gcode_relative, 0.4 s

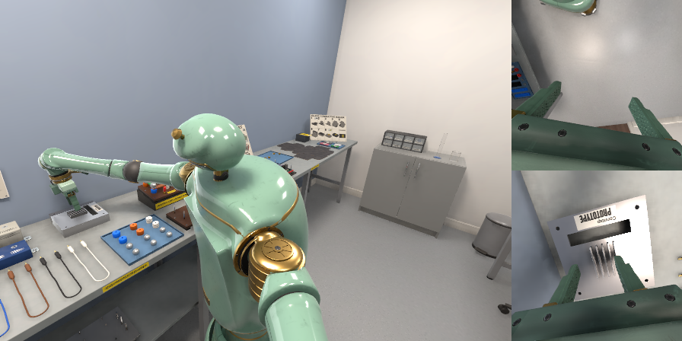R 519 -607 77, -13 -6 -99, -37 93 0, 56. L 433 331 123, 1 0 -100, -1 100 0, 110. Base. Camera 334 519 627, -49 -79 -37, -86 50 7

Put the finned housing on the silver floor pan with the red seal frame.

T1 G91 G1 X-1.7 Y4.4 Z-1.2 A0.0 B0.1 C0.5 S56.2
